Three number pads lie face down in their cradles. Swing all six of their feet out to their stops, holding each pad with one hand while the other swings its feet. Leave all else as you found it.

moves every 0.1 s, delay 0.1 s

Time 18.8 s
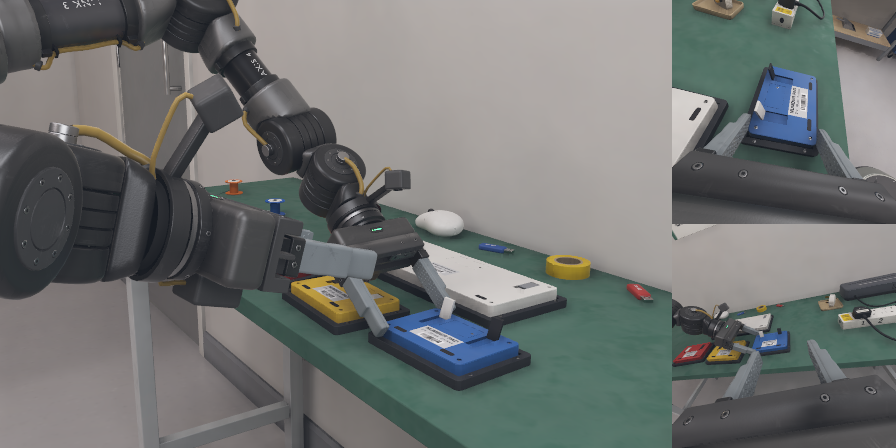C514 R501537379572530562565500424063e443516270 L524575437545563436418500443090e453484498

hold
hold
hold
hold
L498492502
L496484505
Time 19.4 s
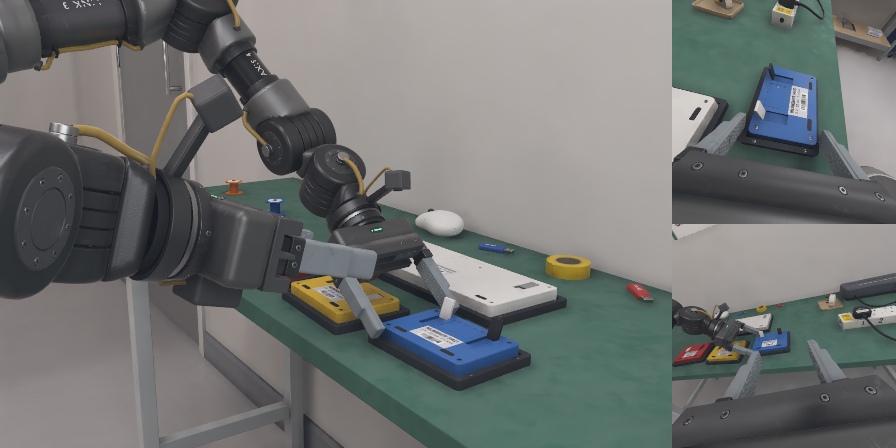C514 R501537379572530562565501424063e443516270 L524575437545563436418500443102e452484499

L490478513500501500500
L483477521
L477479528501502501500
L474484533501502501500
L472489537501502501500
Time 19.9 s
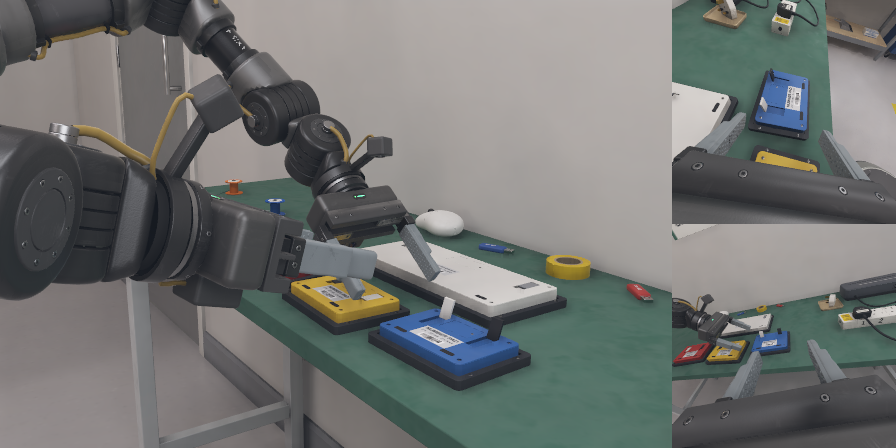C514 R501537379572530562565501424063e443516270 L516564447543563436417501444102e438477509

L471494537500502501500
L471499536500503501500
L471504536500503501500
L475507531501503500500
L480510525
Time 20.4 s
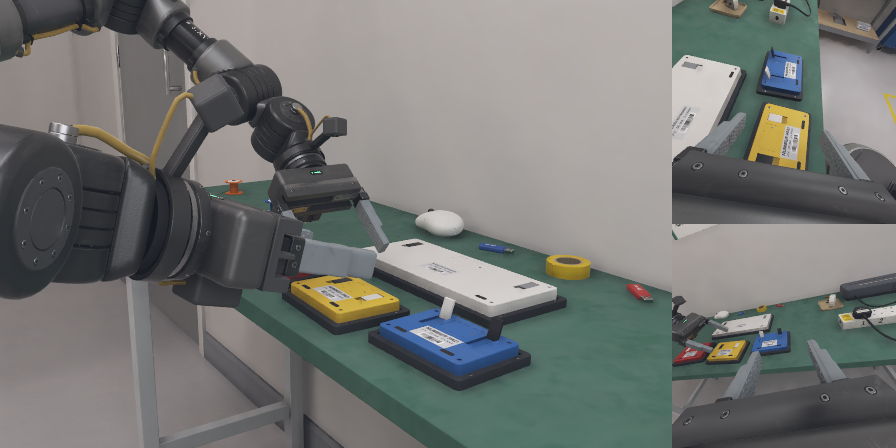C514 R501537379572530562565501424063e443516270 L501563465540564434415500448102e421478519

L487512517501501501500
L493512510500501501500
L497508504
hold
hold
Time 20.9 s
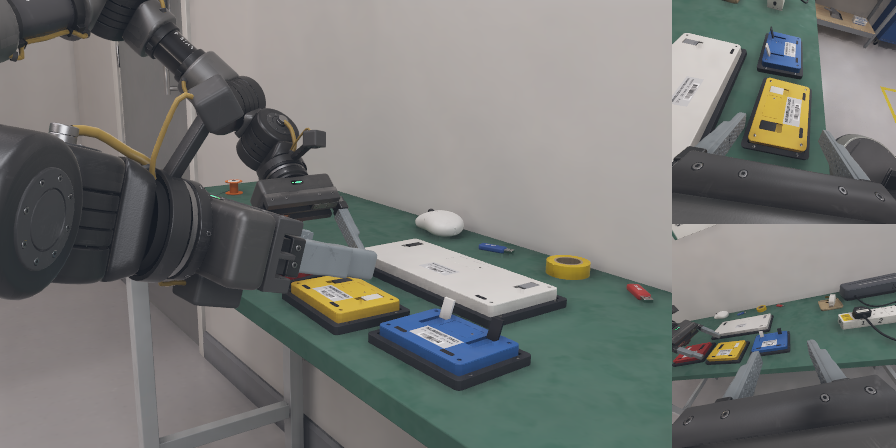C514 R501537379572530562565501424063e443516270 L497568472539564434414500450102e419480521

hold
hold
L501504501
L501510502
L501514501500501500500
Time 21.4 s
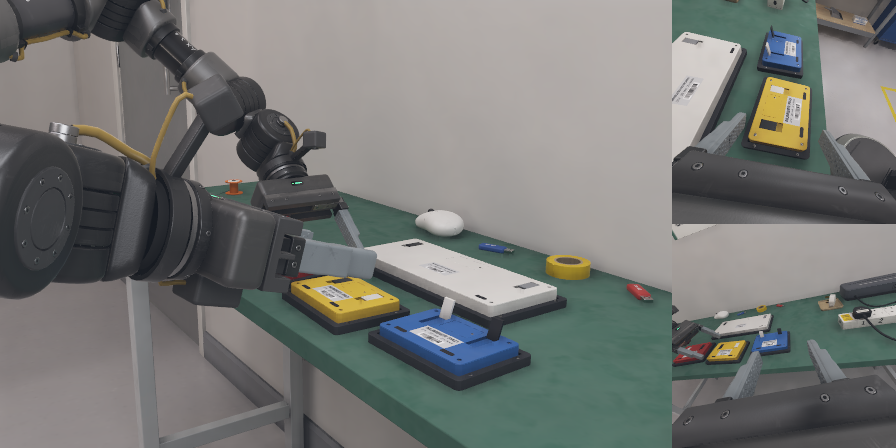C514 R501537379572530562565500424063e443516270 L497569472539564434414500450102e419482521

L500515501
L500512500
L500508500
hold
hold
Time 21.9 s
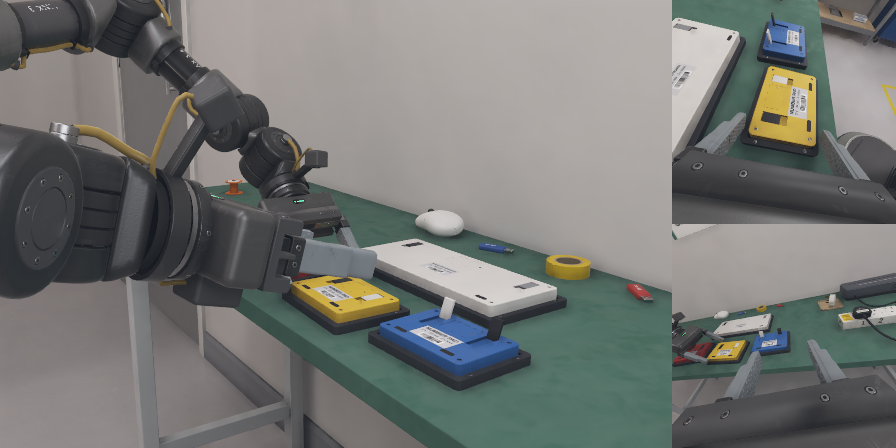C514 R501537379572530562565500424063e443516270 L497575472538564433413500450102e420487521

hold
L500499500501500500460
L500500500501500500460
L499500499500500500460
L499500499500500500460
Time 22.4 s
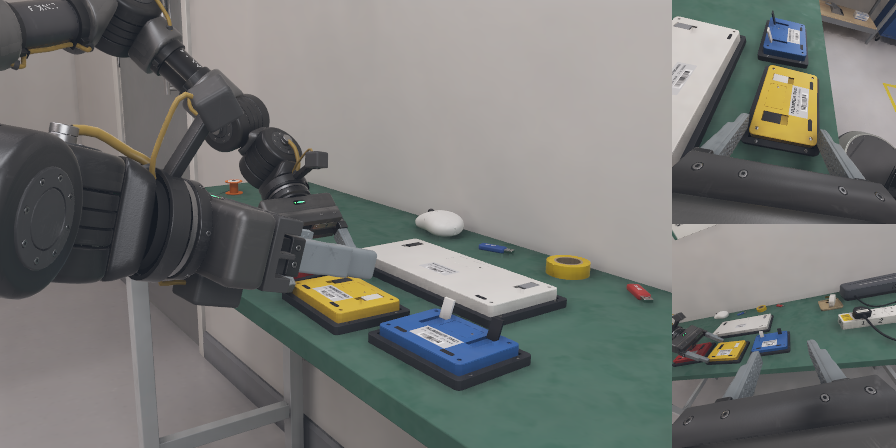C514 R501537379572530562565501424063e443516270 L497575472538565434413500450089e420486521

L500500500500500500490
L500500500500500500490
L500500500500500500490
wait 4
L500494499
L500488499
L501477496
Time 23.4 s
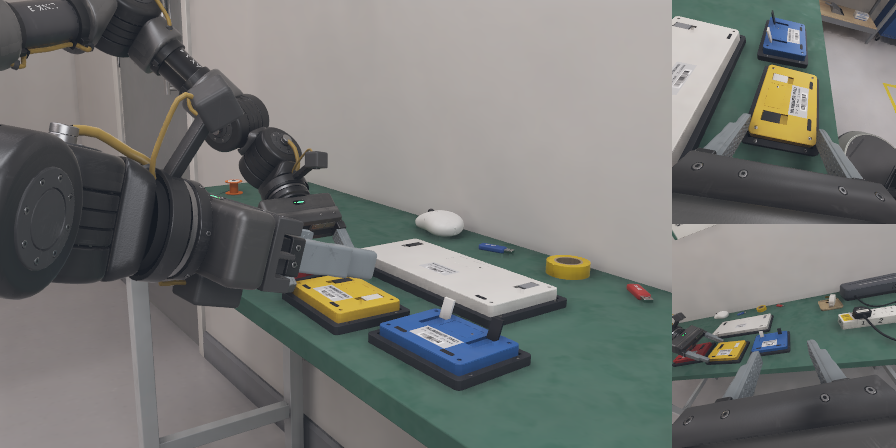C514 R501537379572530562565500424063e443516270 L497573472538565434413500450090e420484521

R500500500 L503469491499499500500
R503501502 L509464481500497499500
R507503505 L514465471501495499500
R513505510 L518472461501494499500
R517507514 L520481455500495499500
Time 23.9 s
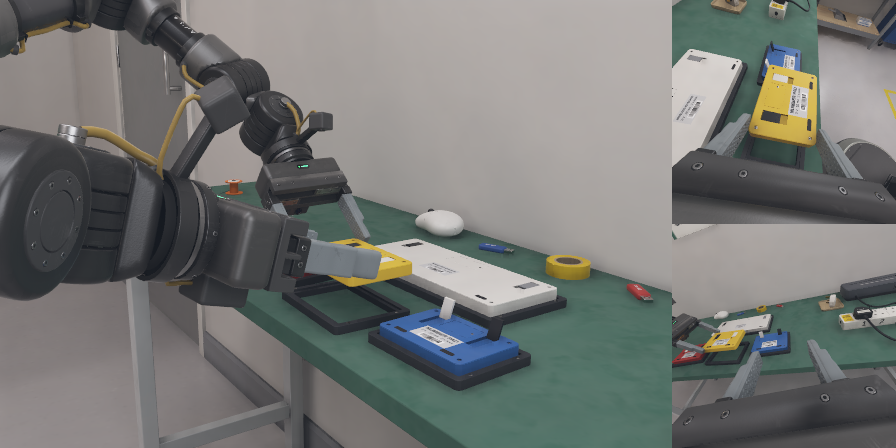C514 R503537380572530562565500424063e444517272 L501558463542565437416502446090e421474518

R521508518 L521489452500496499500
R524509520 L522494452500496498500
R525510521 L522498451500496498500
R525510521 L522500450500496499500
R525509520 L521502451500496499500
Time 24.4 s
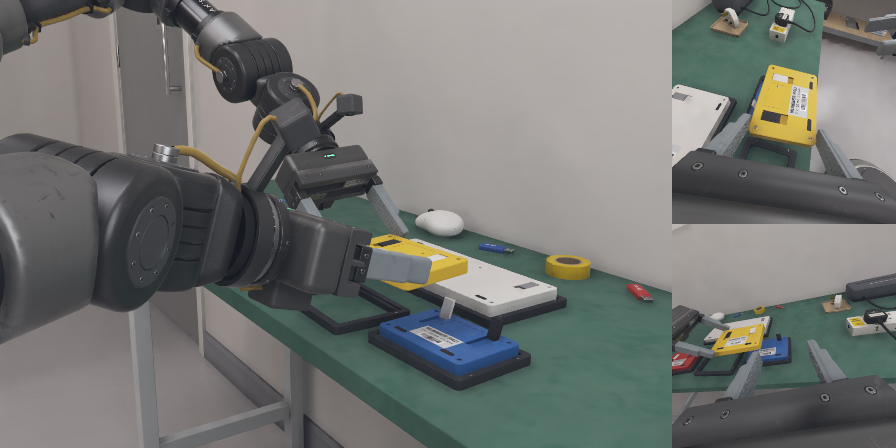C514 R515542390572530562565501424063e447520286 L513554439548565441421504439090e440469505

R525509520 L520502451500497499500
R521508518 L517503457500497499500
R517506516 L515502465
R512504511 L511501475500498499500
R509503508 L508500482
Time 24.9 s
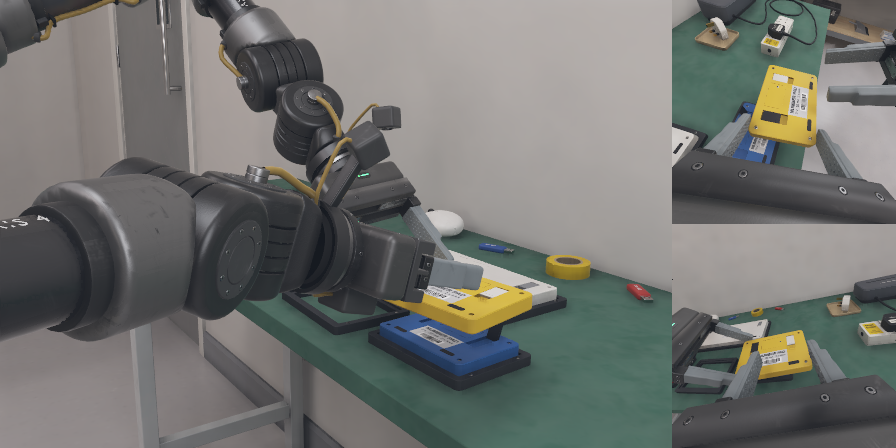C514 R526546400572530562565501424063e449521299 L522556417551565444424505435090e455467488

L504500491
hold
hold
hold
hold
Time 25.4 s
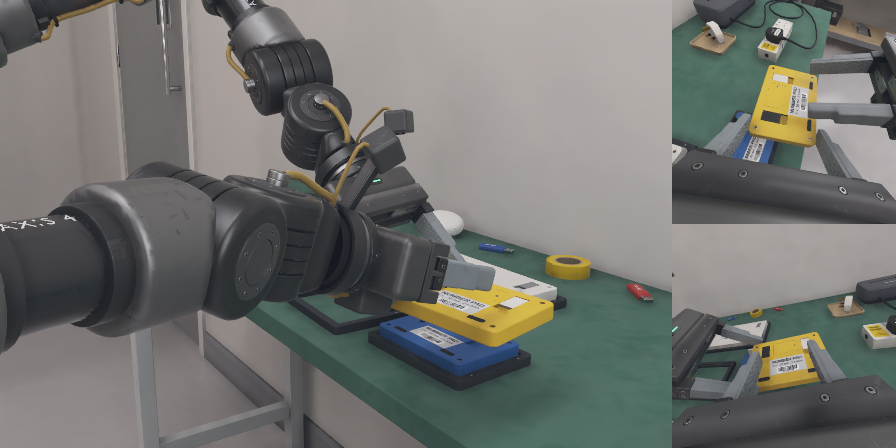C514 R528547401572530562565501424063e449521300 L524556414552565445424505435090e457467486

R505504505500501499500
R510509510
R510511511501500499500
R508510507501500499500
R505510504
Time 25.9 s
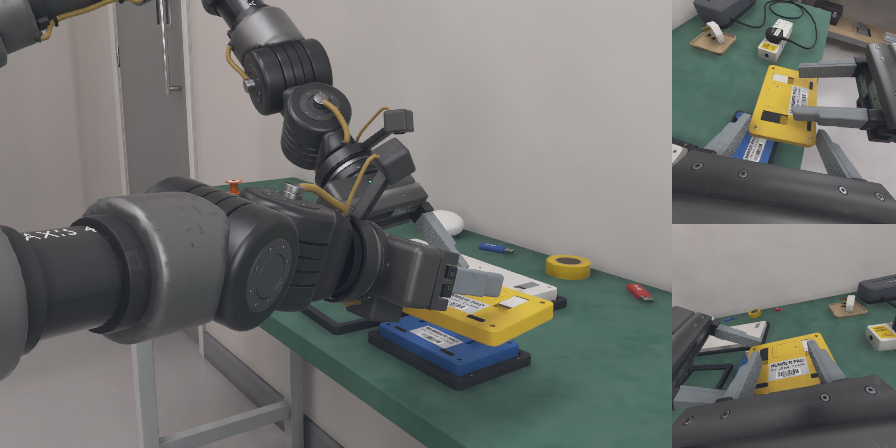C514 R531550405573529562565500424063e449524306 L524556414552565445424505435090e457467486

R504509503
R504506503
R504503505500499500500
R507501506500498500500 L499499499499500499500
R508499508500497500500
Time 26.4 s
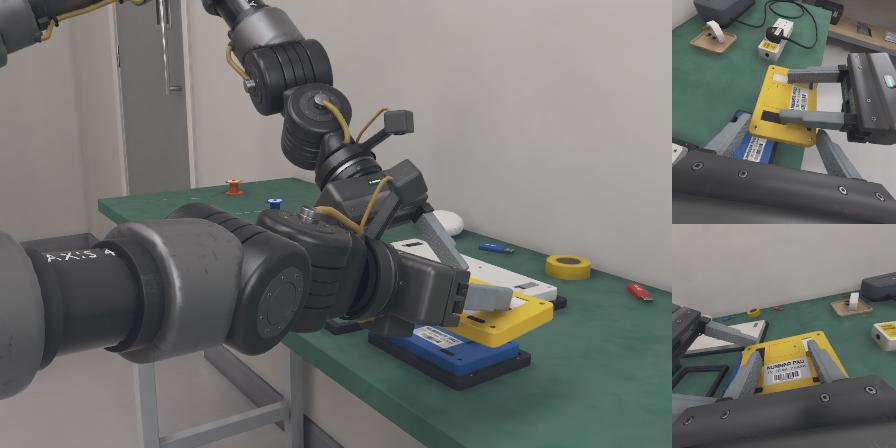C514 R534553407572528563566501424063e449525310 L524556414552565445425505434090e457467486

R507496506 L498498497
R505493504
R503490502
R501488502501502499500
R498489499
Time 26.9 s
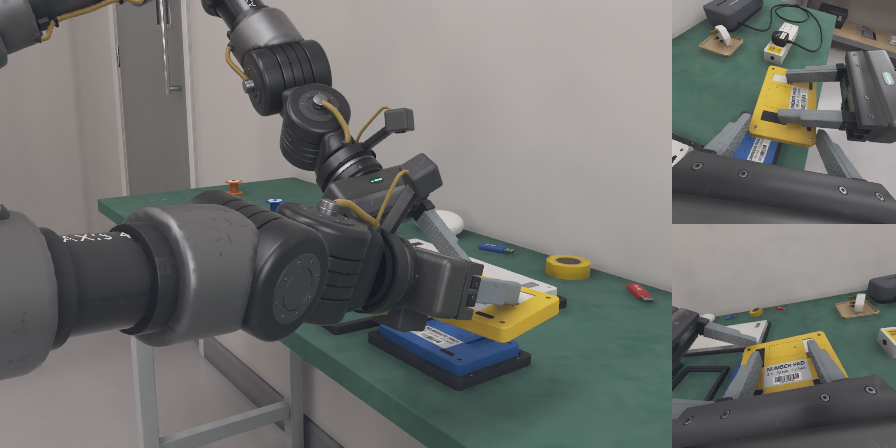C514 R535551408570529565568500426063e449523311 L525555415555564446427506432090e456467486

R495494495501503499500
R494502495
R496509497500502500500
R500507500
R503500502500500500500
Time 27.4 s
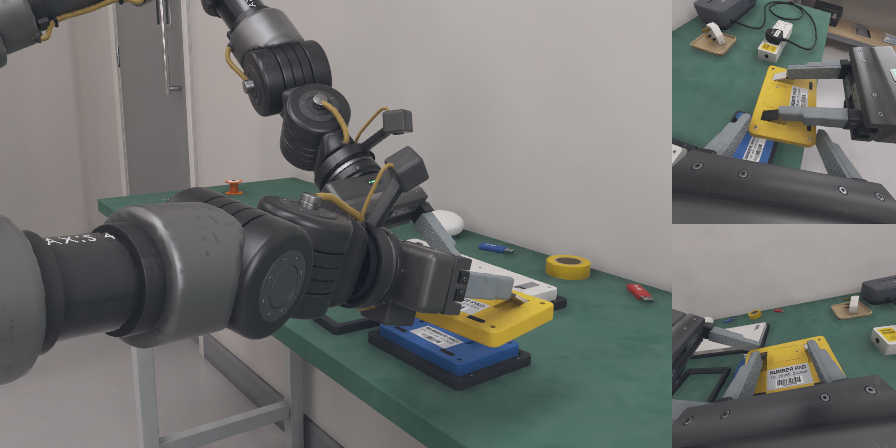C514 R533552406573529562565500424063e449524309 L524556414553565445425505435090e457467486

R504495503
R504492503499500501500
R504492504498500503500
R505492505497499503500
R506494506496499504500
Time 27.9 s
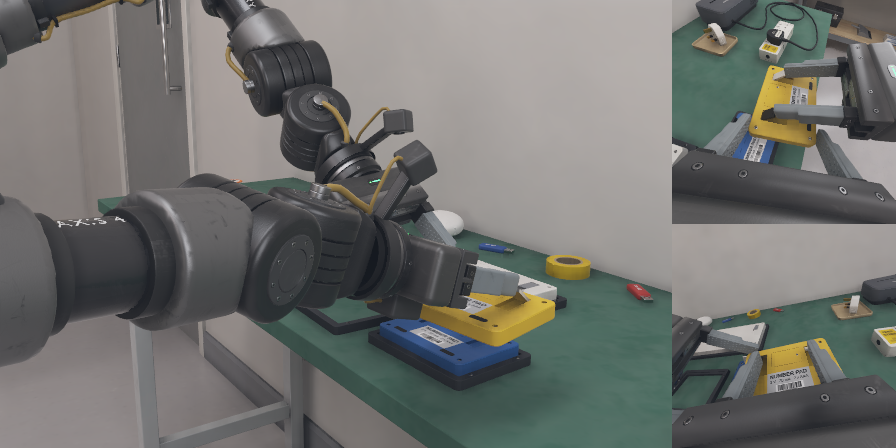C514 R535549408572532562565501424064e450520313 L524556414553564445425505434090e457467486

R506496505496500505500
R506498506496500505500
R507500506496500504500
R507502506496499504500
R506503505497499503500
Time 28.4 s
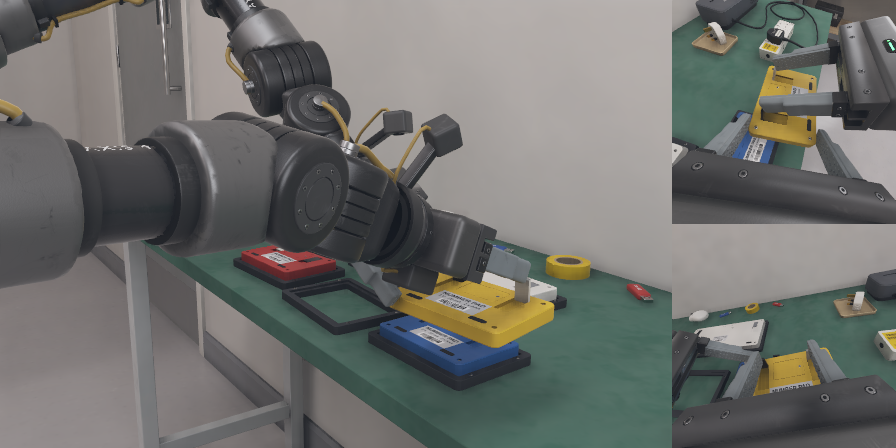C514 R538548411568542560566500425063e450514322 L524556414553565445425505434090e457467486

R503502503498500502500
R500501500
R493499493502502498500
R486497488504502495500
R488497488
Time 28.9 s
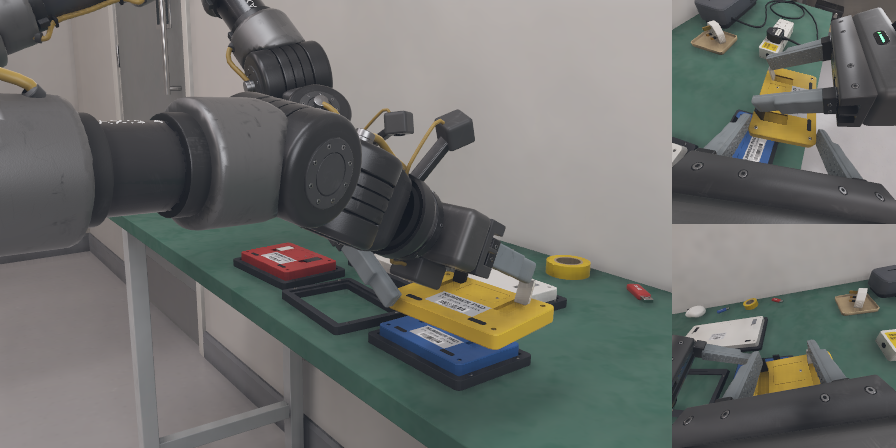C514 R537549410568543559565500424063e450515318 L524556414553564444425505435090e457467486

hold
hold
hold
hold
R491497491501501499500 L497499505
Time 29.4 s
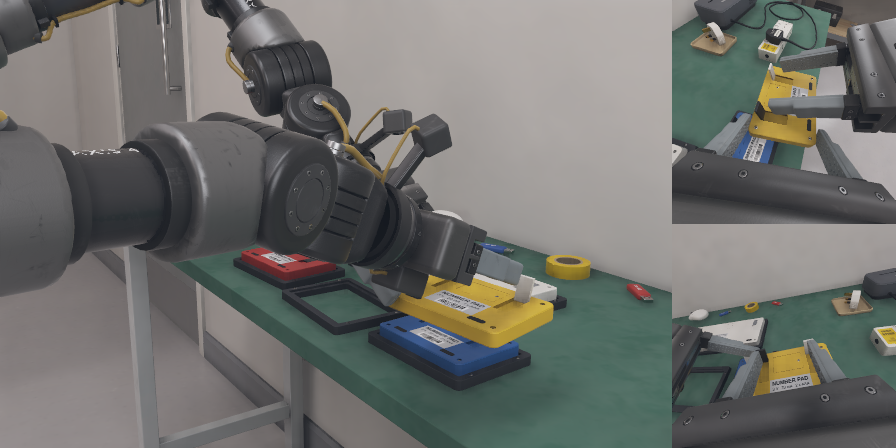C514 R535548408570540560565500424063e450516315 L524556414553564444425505435090e457467486

R481493484 L494498512500501500500
R472490476502500498500 L489497522
R466488472 L486497529499502500500
R463488469502500498500 L483497538499503500500
R463487470502500498500 L481496544499503500500
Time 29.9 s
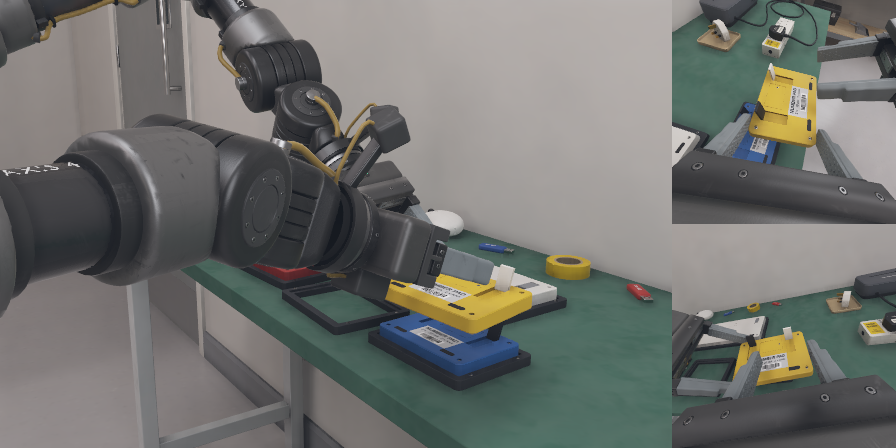C514 R523544398571537560564500424063e449517293 L519555424551564443423505436090e447468498

R463487470502499498500 L479496547499503500500e462504535
R464487470502499498500 L478497548499503501500e460505533
R468489473502500498500 L479498547500504501500e460510531
R474491478502500498500 L480500547500504500500e460513529
R481494484 L479504547499504500500e463513524
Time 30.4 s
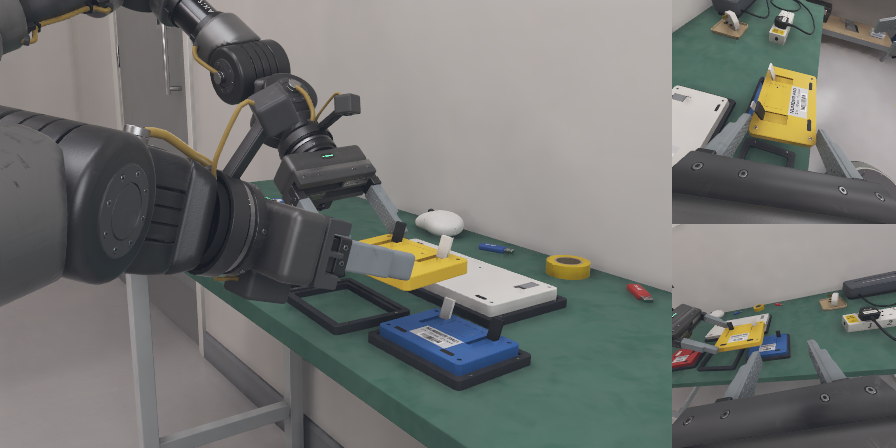C514 R506538383572532561564500424063e444518274 L508553448547564439419503441090e427472515

R486496489 L479509546498504501500
R493498494 L481517544499505501500
R498499498 L483523539499505501500
R500500500 L488528528499504500500
L493528517499503500500
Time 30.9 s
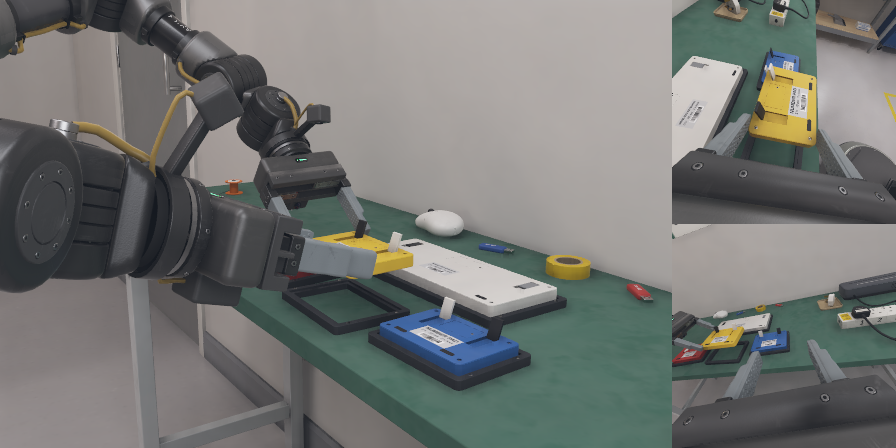C514 R501537379572531562565500424063e443517270 L498561469541563434414501448090e416480521

L496523508
L499515503
L499507500
L500502500
hold
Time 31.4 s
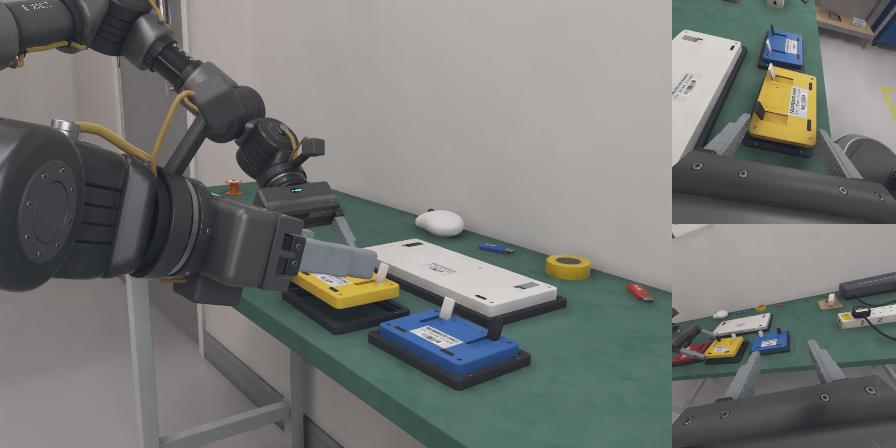C514 R501537379572531562565500424063e443517270 L497570472539563433413501450090e417486522

hold
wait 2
R500500500500500499500
L500498499
hold
L500499499
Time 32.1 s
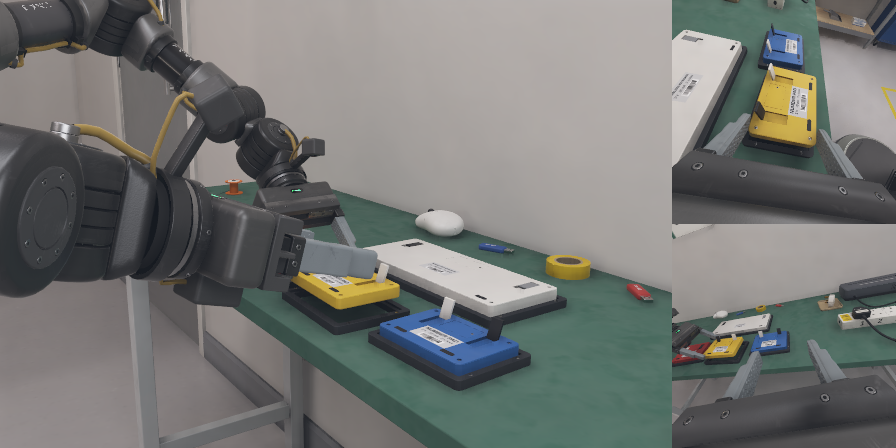C514 R501537379573530562565500424063e443518270 L497570472540563433413501450090e417486522

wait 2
L500502501503500499500
L500504501506500497500
L500505501505500497500
L499506500503500498500
L499504497
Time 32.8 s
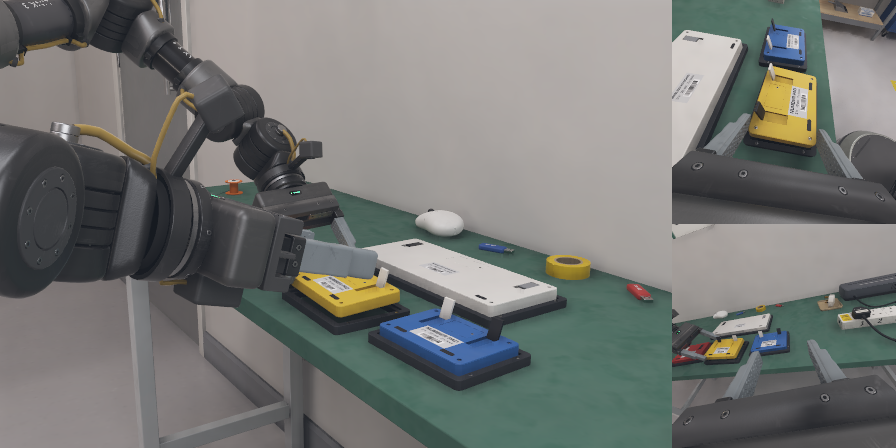C514 R501537379573530562565500424063e443518270 L497572473541566437414507450090e417485522

L499502495
L499502496498500501500
L500504499495500502500
L500505500494500503500
L500504500
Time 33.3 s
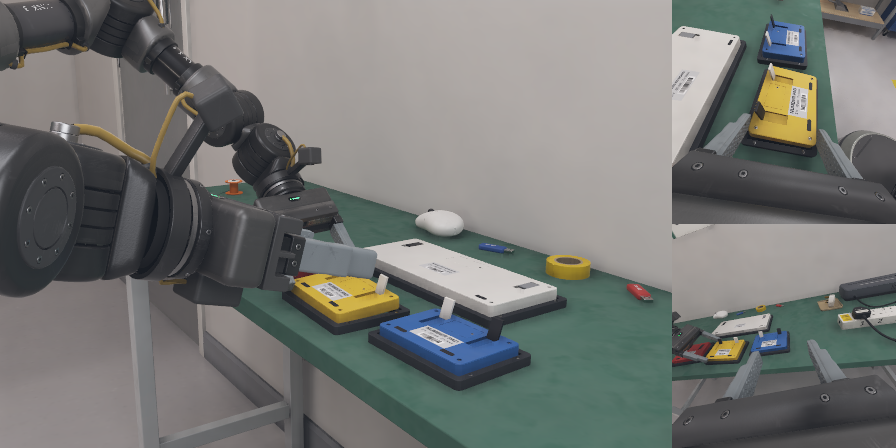C514 R501537379573530562565500424063e443518270 L497574472540564435414504450090e417489523

L500502500498500501500
hold
hold
hold
L500500500500500499512
hold
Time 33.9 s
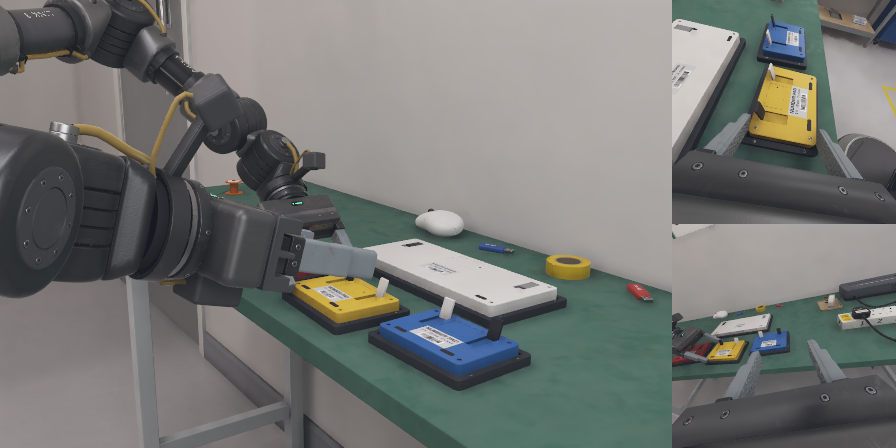C514 R501537379573530562565500424063e443518270 L497575472539563433413501450090e417490523

hold
hold
hold
hold
L499492501
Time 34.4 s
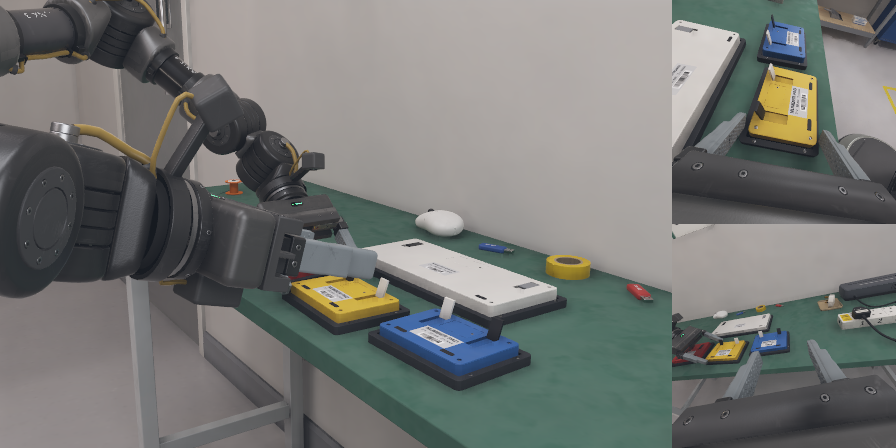C514 R501537379573530562565500424063e443518270 L497575472540563433413501450102e417490523

L497484505
L492478514501499500500
L486477523501498501500
L482480531500497501500
L479485537500496501500
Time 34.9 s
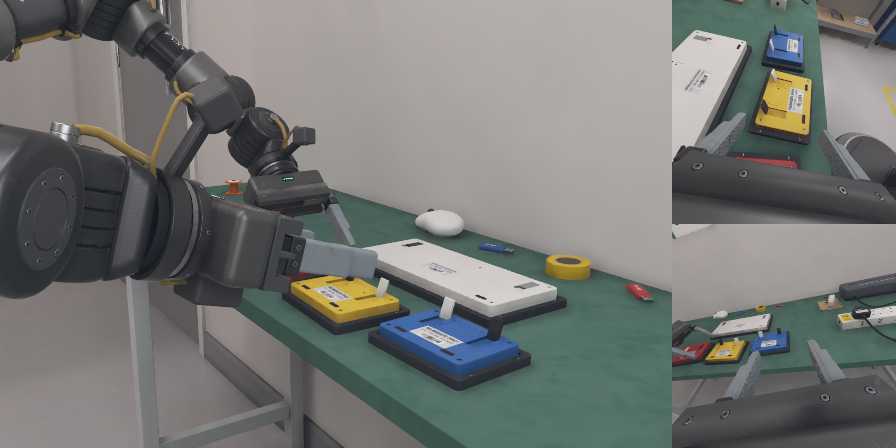C514 R501537379573530562565500424063e443518270 L492565481541563434415501448102e413477522

L478490540500496500500
L477494541500497500500
L477499541500497501500
L477503540500496501500
L481507534500496501500
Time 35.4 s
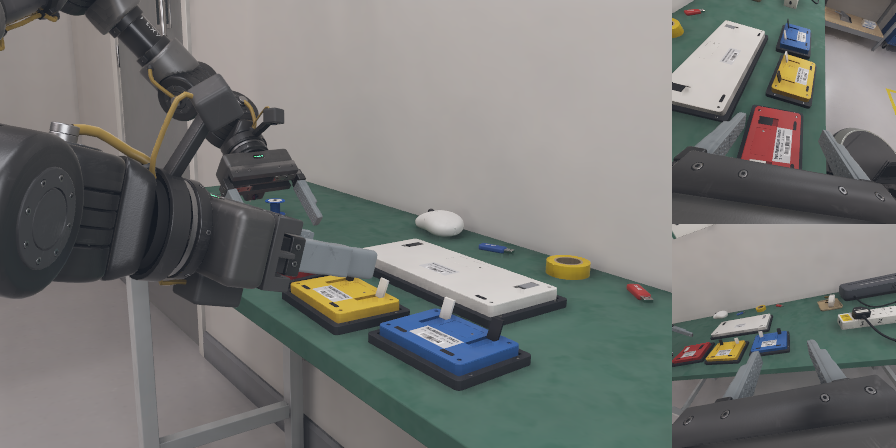C514 R501537379573530562565500424063e443518270 L480562502545564438419500442102e404471522

L485510527500497500500
L490512517
L494512509
hold
L500503501
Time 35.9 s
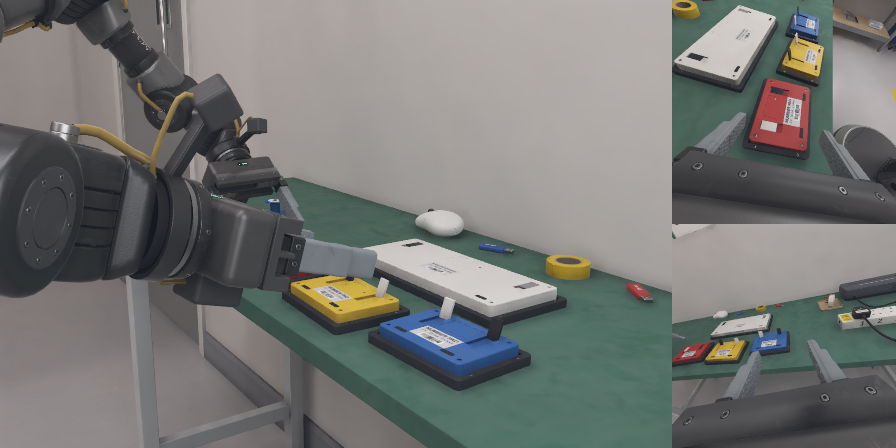C514 R501537379573530562565500424063e443518270 L475567510547564439420500440102e403475524

L500500500
hold
hold
L500505500
L500510500
L501514500500500501500
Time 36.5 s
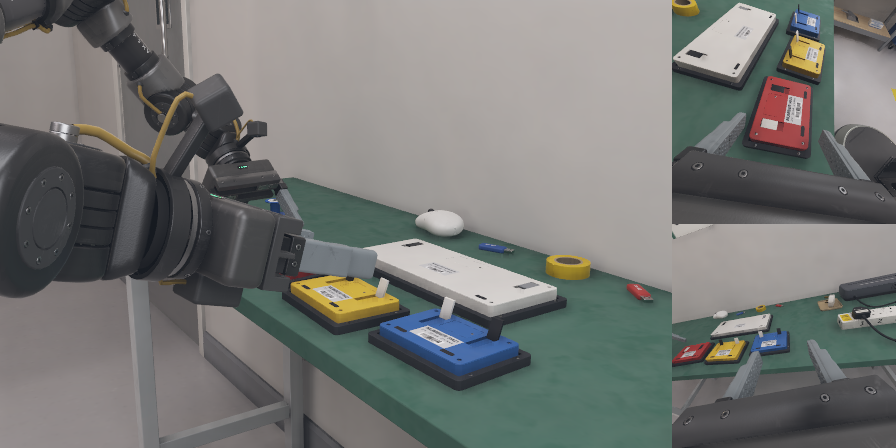C514 R501537379573530562565500424063e443518270 L475569510547564439420500440102e403477524

L501515500
L500512500
L500508500
hold
hold
